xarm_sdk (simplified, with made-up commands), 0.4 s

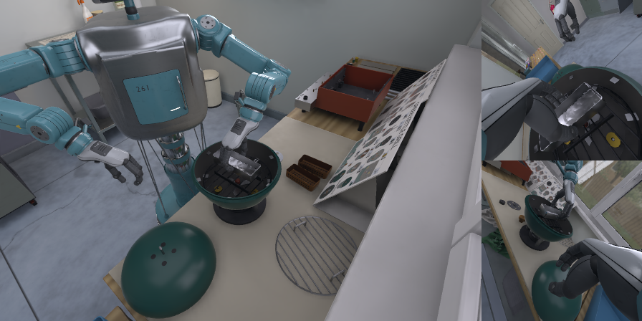R 479 -139 1003, 6 8 -99, 54 84 10, 33, tips 15 23 124, 23 71 125, 7 71 125. L 524 164 994, 0 1 -100, -48 88 1, 50, tips 16 -13 124, 24 -78 125, 7 -77 125. Base. Camera 1033 8 1492, -69 23 -68, 37 93 -5
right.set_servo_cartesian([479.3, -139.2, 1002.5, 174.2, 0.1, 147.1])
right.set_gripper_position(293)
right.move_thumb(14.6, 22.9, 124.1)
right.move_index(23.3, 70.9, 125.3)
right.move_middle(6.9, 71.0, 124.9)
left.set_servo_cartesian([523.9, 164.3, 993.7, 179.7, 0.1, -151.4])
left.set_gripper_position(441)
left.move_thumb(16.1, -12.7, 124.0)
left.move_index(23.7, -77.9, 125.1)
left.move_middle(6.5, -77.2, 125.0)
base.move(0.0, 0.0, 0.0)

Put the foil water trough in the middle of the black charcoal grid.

right.set_gripper_position(290)
right.move_thumb(14.7, 22.8, 124.1)
right.move_index(23.3, 71.2, 125.3)
right.move_middle(6.9, 71.1, 124.8)
left.set_servo_cartesian([525.4, 164.1, 967.5, 180.8, 0.1, -152.4])
left.set_gripper_position(310)
left.move_thumb(16.4, -16.9, 123.6)
left.move_index(23.5, -76.9, 124.8)
left.move_middle(6.5, -74.7, 124.4)
base.move(0.0, 0.1, 0.0)
